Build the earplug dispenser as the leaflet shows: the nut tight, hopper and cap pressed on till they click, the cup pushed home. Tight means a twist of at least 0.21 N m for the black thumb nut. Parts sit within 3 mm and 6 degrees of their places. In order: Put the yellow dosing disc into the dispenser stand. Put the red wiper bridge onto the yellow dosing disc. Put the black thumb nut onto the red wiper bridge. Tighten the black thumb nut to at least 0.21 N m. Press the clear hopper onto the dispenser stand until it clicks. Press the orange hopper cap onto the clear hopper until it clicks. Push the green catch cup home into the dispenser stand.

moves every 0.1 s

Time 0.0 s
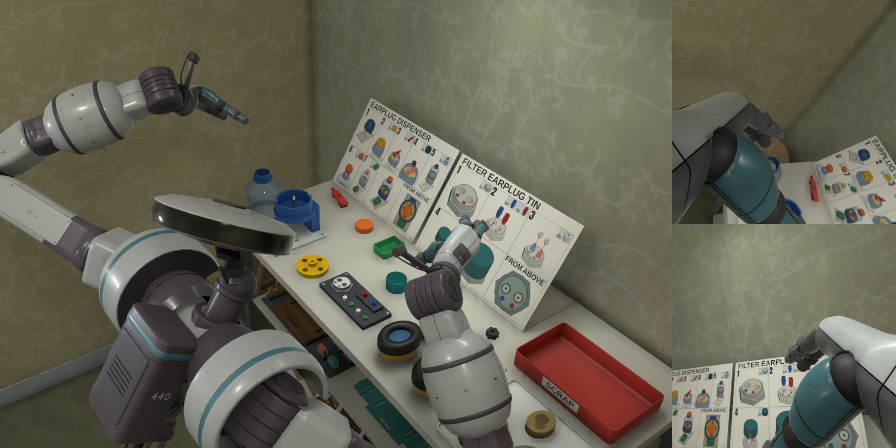C536 R558722544488555583580456540119t521486652i530630654m506630655e573786411 L435693640577558526547476415119t521513652i530370654m506370654e303695570

hold
R500498500 L500498500
R500495500e498500504 L500495500e499491496
R499489500e496498507 L499490500e498482493
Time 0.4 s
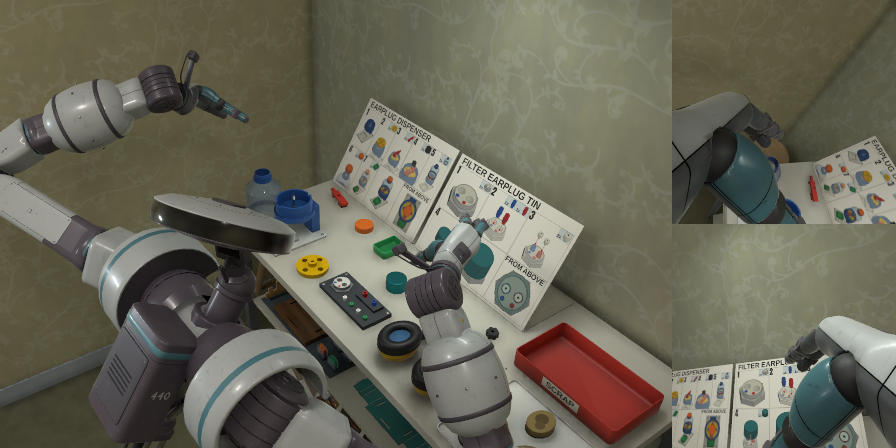C536 R558720544488555583580456540119t521486652i530630654m506630655e573786412 L435691641577558526547476415119t521513652i530370654m506370654e303694570

R499484499e494493507 L499484499e498476492
R499480499e495488506 L499479499e498474494
R500475500e496484507 L500476499e499472496
R500471500e498480509 L500472500e499471497
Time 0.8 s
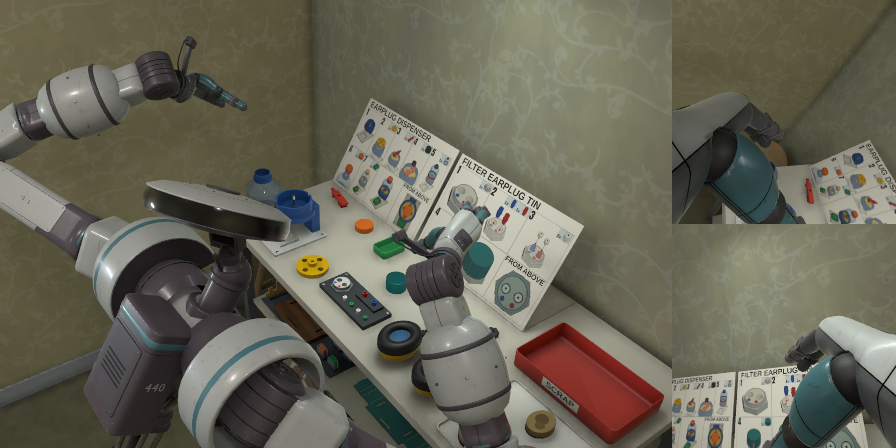C536 R558711544488554583580456540119t521486652i530630654m506630655e571781415 L434682640577558526547476415119t521513652i530370654m506370654e303683567

R500473500e498480507 L500473500e499473498
R500477500e497481504 L500476500e499476499
R500478500e496482502 L500478500500500499500e498478499
R500475500501500499500e497480503 L500476500e499477499
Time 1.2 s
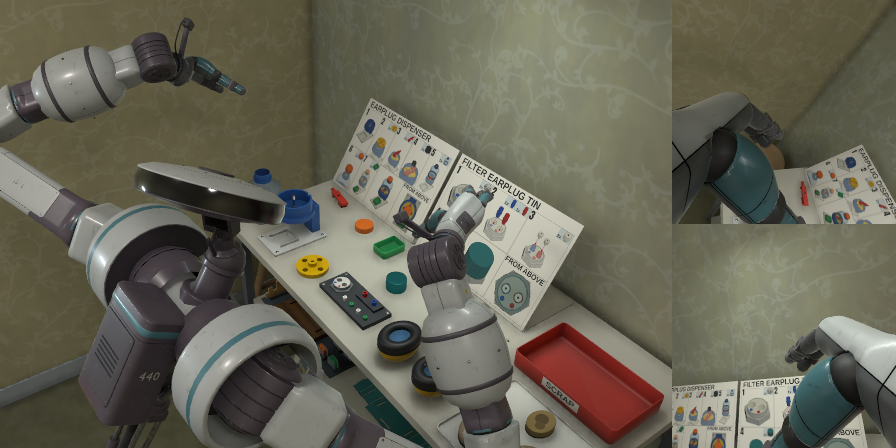C536 R558701543488555583580456540119t521486652i530630654m506630655e570773417 L434672640578558526547475415119t521513652i530370654m506370654e303673567

R500476500e498480503 L500477500e499478500
R500479500e498481503 L500478500e499479500
R500482500e497483501 L500482500e499481500
R500481500e497483502 L500481500501500500500e498481500
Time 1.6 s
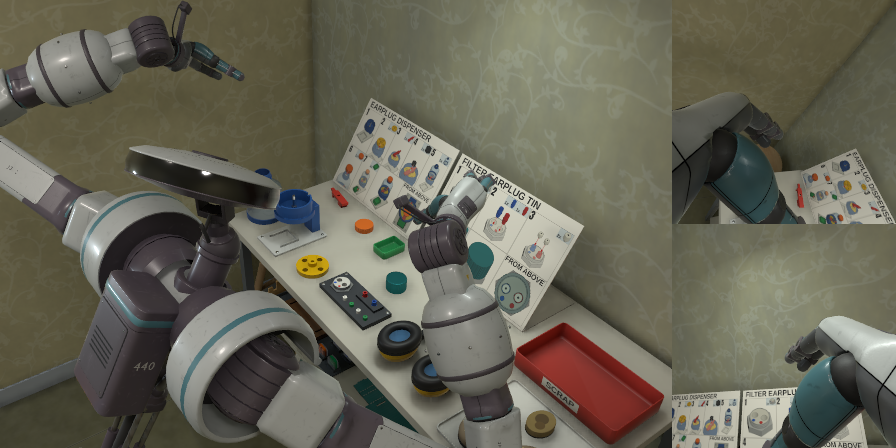C536 R558693544488554583580455540119t521486652i530630654m506630655e569766418 L434664640578557526547475415119t521513652i530370654m506370654e302664567

R500479500e497482502 L499480499e498481501
R500478500e497480502 L499478499e498479501
R500479500e496480500 L499479500e498479501
R499478500e496479501 L500478500e499478502
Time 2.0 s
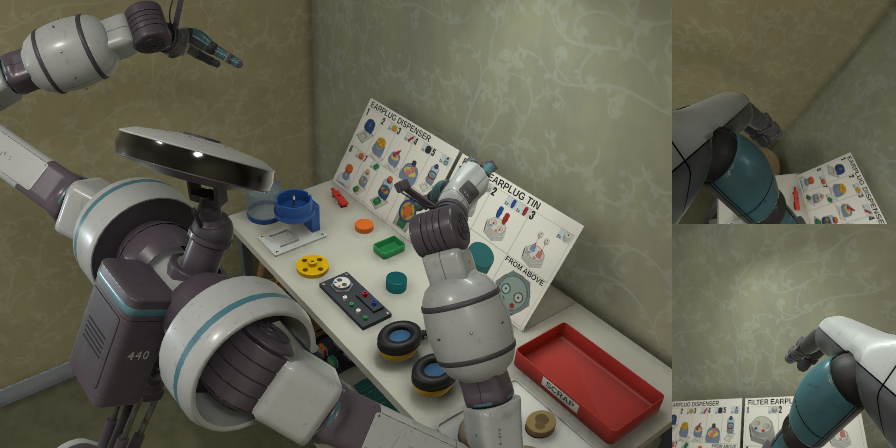C536 R558684544488554583580455540119t521486652i530630654m506630655e568758419 L434655640578557526547476415119t521513652i530370654m506370654e302656567

R499477499e496479501 L500477500e498478502
R499476499e496478501 L500477500e498478502
R500479500e494479499 L500479500e498479502
R500478500e494478498 L499478499e498478503
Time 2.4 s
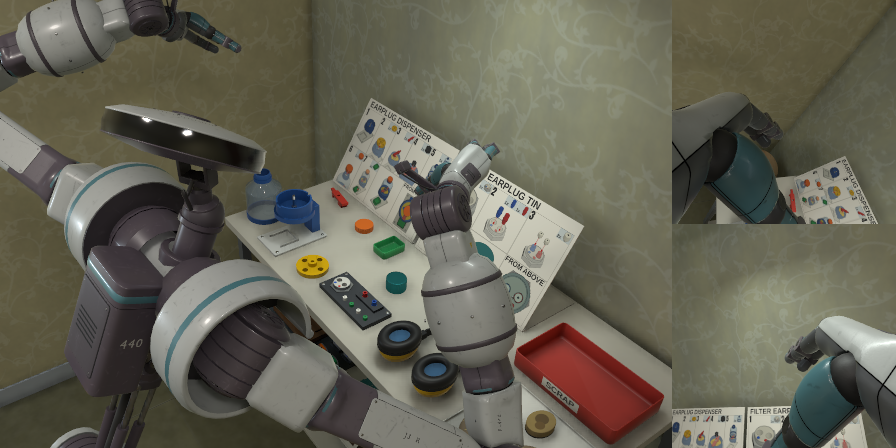C536 R558674543489554583580455540119t521486652i530630654m506630655e566749419 L434646640578557526547476415119t521513652i530370654m506370654e301647568

R500478500e493478498 L499477499500500499500e497478503
R500475499e493477498 L500477499e497477504
R500476500e492477498 L500477500e498476505
R500478500e490478497 L500478500e498477506
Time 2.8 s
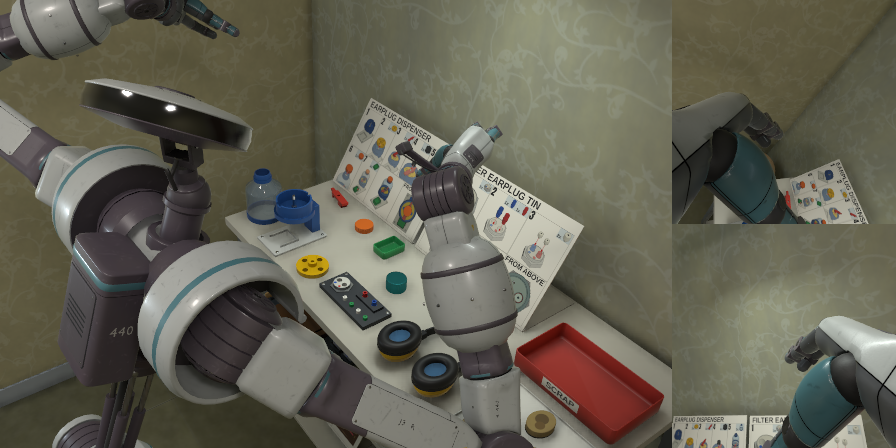C536 R558665543488554583580455540119t521486652i530630654m506630655e563740418 L434637640578557526546476415119t521513652i530370654m506370654e300638570

R500480500e489479496 L500479501e498478507
R500483500e487481495 L501482501e499479509
R501488501e484483493 L501486501500500501500e499481510
R501494501e486490495 L502492501e500486509
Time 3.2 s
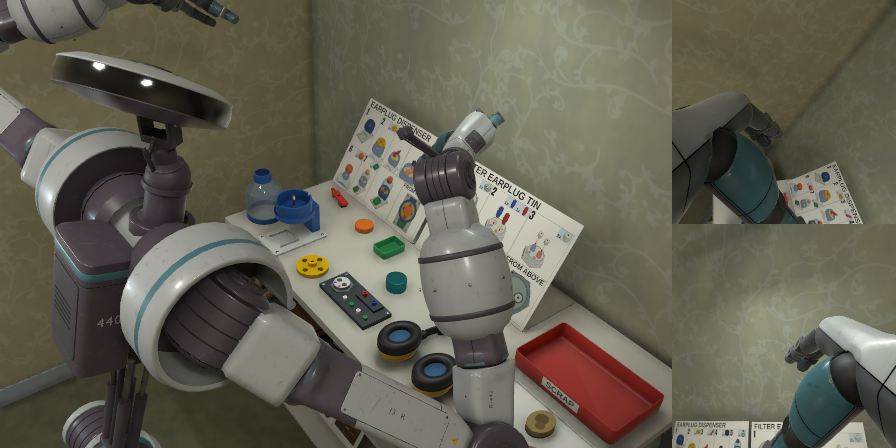C536 R558658544488554583580455540119t521486652i530630654m506630655e558732416 L434630640578557526546476415119t521514652i530370654m506370654e300629573

R502500501499500501500e490497499 L502498502499500501500e501492506
R501505501 L503503502
R501500501
hold
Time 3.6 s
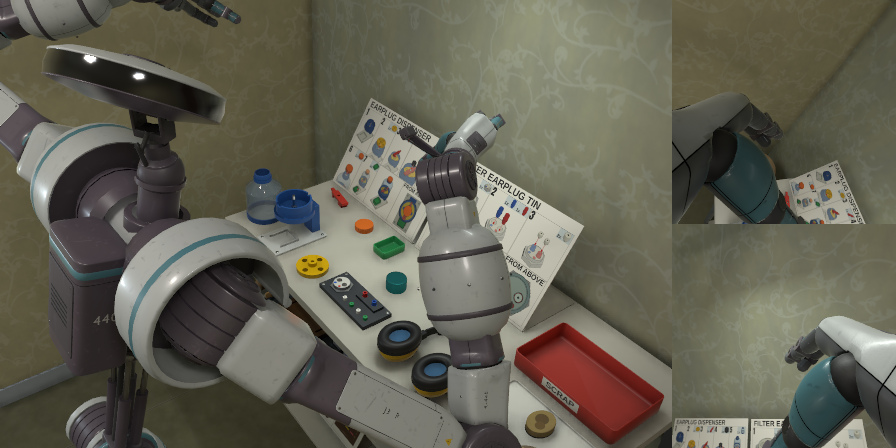C536 R558660544488555583580457541119t521486652i530630654m506630655e555732416 L435631641577558526547475415119t521514652i530370654m506370654e300627575

hold
hold
L499499499
Li501500500
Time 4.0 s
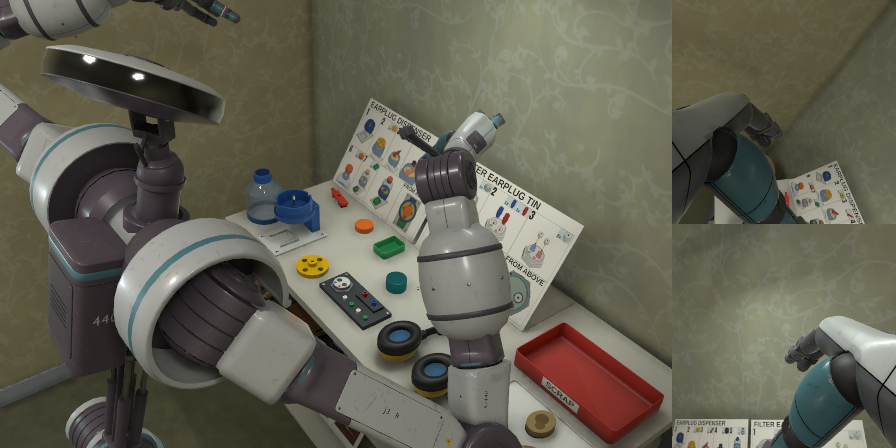C536 R558659544488555583580456541119t521486652i530630654m506630655e555732416 L435630640577558526547476415119t521514652i530370654m506370654e300627575

Li502500500m501500500
Li503500500m502500500
Lm503500500
hold
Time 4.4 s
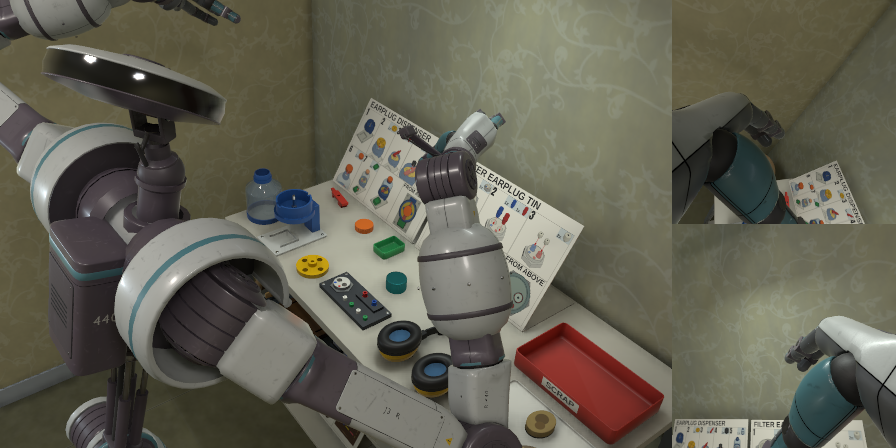C536 R558659544488555583580456541119t521486652i530630654m506630655e555732416 L435630640577558526547476415119t521514652i533371654m508370654e300627575

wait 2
R500499500
L501502500t500498501i501505501m500502500
L504509498501502502500t500495501i501508501m500506500
L509520496502505504500t500492501i500510500m500509500
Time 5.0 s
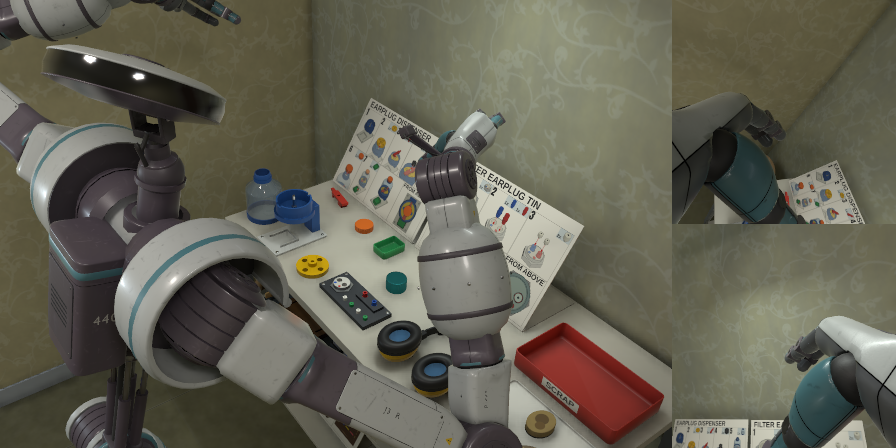C536 R558659544488555583580456541119t521486652i530630654m506630655e555732416 L436632640577558525546476414118t521512652i534376655m509372654e300628575

L515534495502509507500t500490501i500510500m500510500
L518545494503511509500t500489501i500510500m500510500
L520551493503513510500i500510500m500511500
L520552492503513510500i500511500m500511500
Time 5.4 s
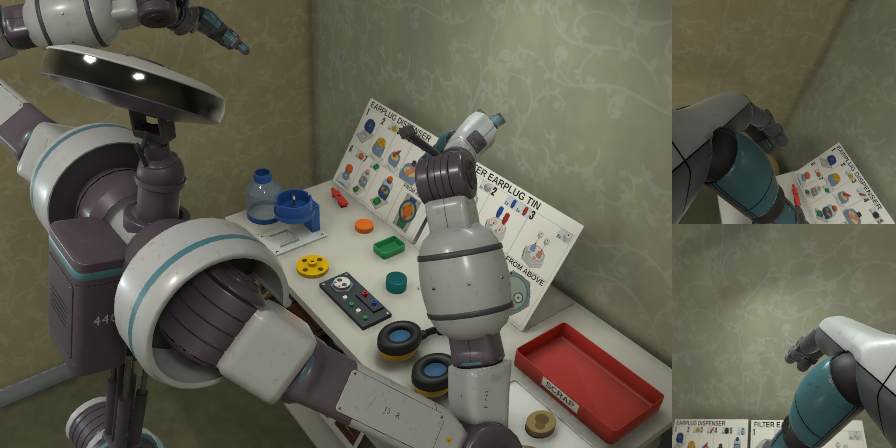C536 R558659544488555583580456541119t521486652i530630654m506630655e555732416 L442648637573566517535485408090t522498655i534389655m509386654e302629578

L519552493503513510500t500498498i500511500m500511500
L519552493504513510500t500495499i500511500m500511500
L519552493504513510500t500491499i500510500m500511500
L519553492503513510500t500490500i500510500m500511500
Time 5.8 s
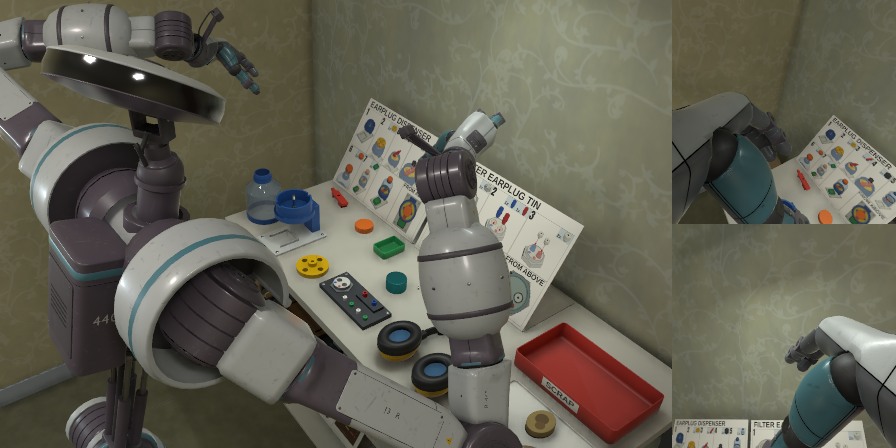C536 R558659544488555583580456541119t521486652i530630654m506630655e555732416 L450670634565576508519494402071t522493653i534403655m509400655e306632584

L519552493503513510500t500489500i500510500m500511500
L519552493503513510500t500489500i500505500m500506500
L519552493503513509500t500489500i500504500m500505500
L519553492503512509500t500489500m500504500
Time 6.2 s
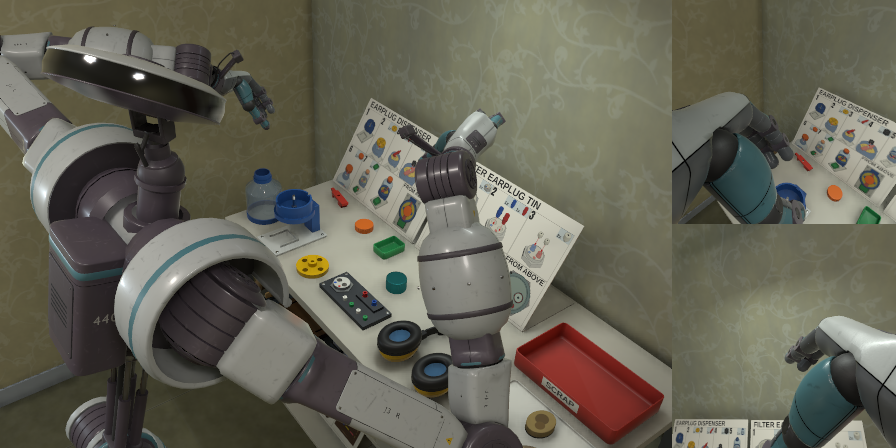C536 R558659544488555583580456541119t521486652i530630654m506630655e555732416 L457692631555584500501499400048t522479653i534412655m509410654e313638594

L519553493504512510500t500498500i500503500m500503500
L519553493504513510500t501487498i499508499m500509498
L519553493504513510500t500499500i500499500m500501500
L519553493503513510500i500498500
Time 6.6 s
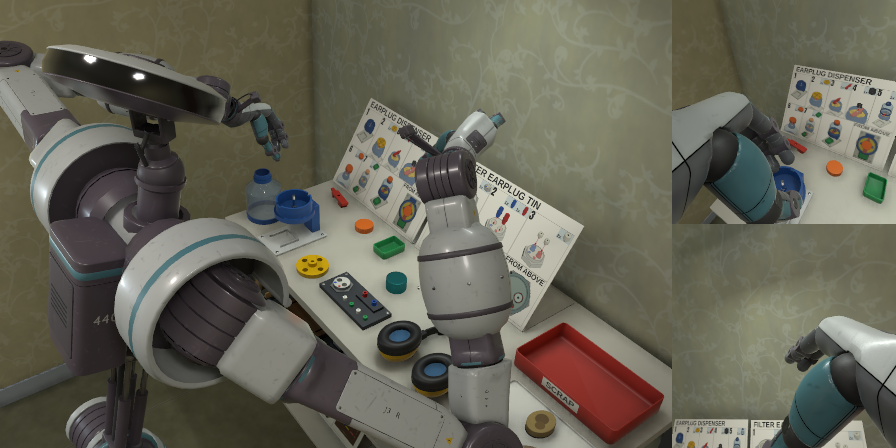C536 R558659544488555583580456541119t521486652i530630654m506630655e555732416 L464713627542591496483503401031t522469652i533417654m509417653e321650604

L519553492503513510500t499502501m500496501
L519553493504512510500i500499500
L519553493504512509500
L519554492504513509500t500499500
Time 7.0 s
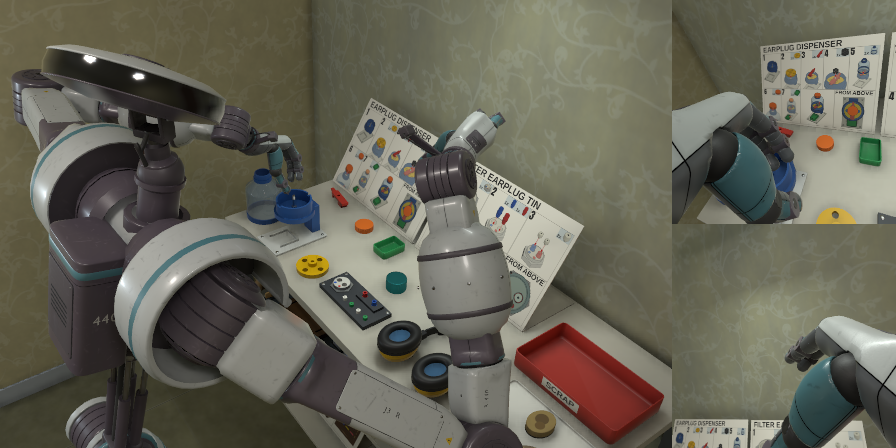C536 R558659544488555583580456541119t521486652i530630654m506630655e555732416 L471735624528596494465504406037t521471653i533414654m509413654e331669611

L518554492504513510500
L518554492504513510500e527546507
L519553493503512510500e528542506
L518553493503512510500
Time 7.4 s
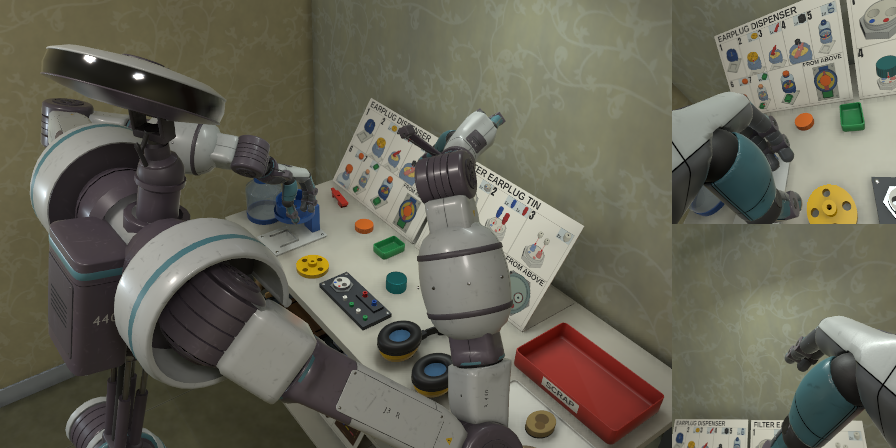C536 R558659544488555583580456541119t521486652i530630654m506630655e555732416 L478757621513599495448502415037t522471653i533414654m509413654e342688614

L517553493504512509500
L515551493504512508500
L511540495503509506500
L506528497502505504500
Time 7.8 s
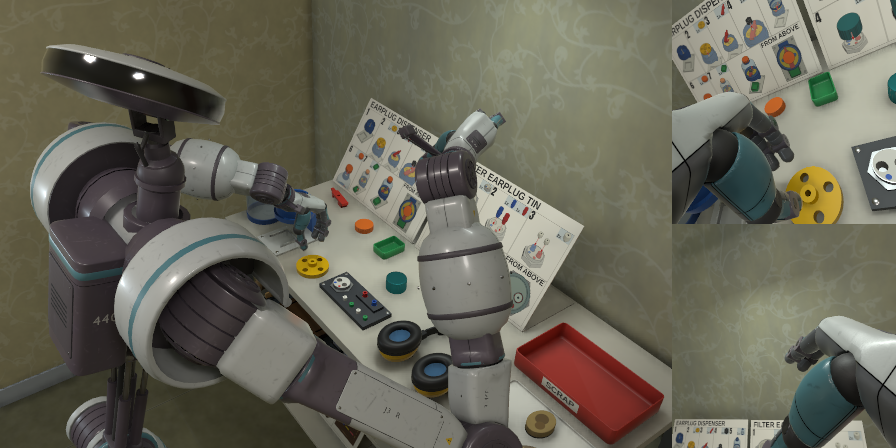C536 R558659544488555583580456541119t521486652i530630654m506630655e555732416 L484777618501600498435499424037t522471653i533414654m509413654e352702614

L502514499
hold
hold
hold
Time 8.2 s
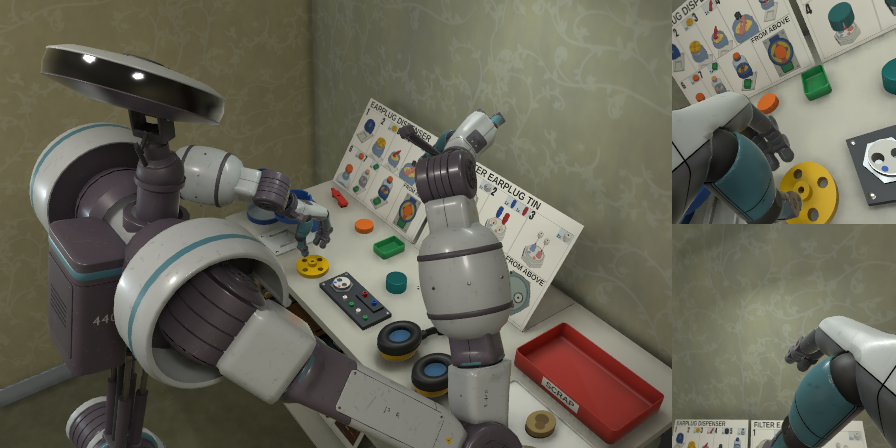C536 R558659544488555583580456541119t521486652i530630654m506630655e555732416 L484781618499600499434499425037t522471653i533414654m509413654e353705614

L500501500
L499508500
L499517500
L498525499499500500500
